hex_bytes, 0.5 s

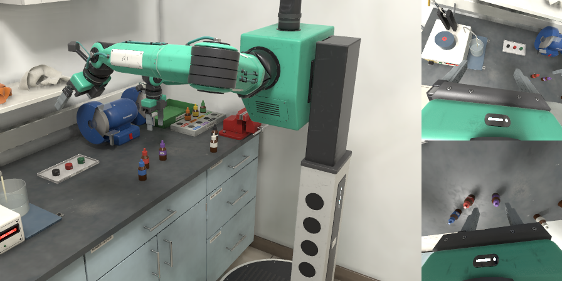R -227 674 1735, 1 100 -1, 53 0 85, 60. L -391 405 1241, -59 71 39, 54 -1 84, 110. Base. Camera 832, 0 39 92, 100 -1 0

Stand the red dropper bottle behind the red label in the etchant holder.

7723D68D17FD80A8027377FE7FB7FF800800800000800800800
